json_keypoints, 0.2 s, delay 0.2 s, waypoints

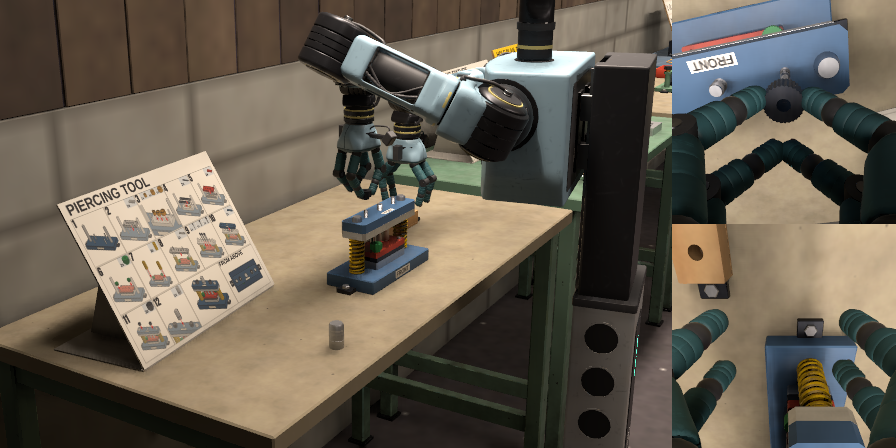R 363 -239 119, 0 0 -100, -99 16 0, 66, tips 19 -41 131, 19 41 131, -19 41 131, -19 -41 131. L 388 -14 192, 0 0 -100, 37 93 0, 18, tips 19 17 130, 19 -17 131, -19 -6 126, -19 5 126. Base. Camera -236 1608 665, 37 -88 -30, -92 -38 -1
{"right": {"points": [362.6, -239.4, 239.4, 405.5, -245.9, 119.5, 320.4, -231.8, 119.4], "thumb": [19.1, -41.3, 131.5], "index": [18.6, 41.1, 131.1], "middle": [-18.6, 41.3, 131.0], "ring": [-18.6, -41.3, 131.1]}, "left": {"points": [388.6, -14.6, 311.9, 395.3, 3.3, 191.9, 381.4, -32.1, 191.8], "thumb": [18.5, 16.8, 130.0], "index": [18.6, -17.4, 130.8], "middle": [-18.6, -6.2, 126.4], "ring": [-18.6, 4.9, 126.3]}, "base": [0.0, 0.0, 0.000]}

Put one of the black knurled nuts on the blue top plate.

{"right": {"points": [362.0, -240.3, 239.2, 405.3, -246.8, 119.3, 319.6, -232.6, 119.1], "index": [18.6, 41.9, 131.1], "middle": [-18.6, 41.6, 131.1], "ring": [-18.6, -41.8, 131.1]}, "left": {"points": [388.9, -14.4, 307.9, 392.6, -3.7, 187.8, 384.1, -25.1, 187.9], "thumb": [18.5, 9.9, 128.0], "index": [18.6, -3.9, 125.9], "middle": [-18.6, -7.2, 126.4], "ring": [-18.6, 5.9, 126.3]}, "base": [0.1, 0.1, 0.000]}
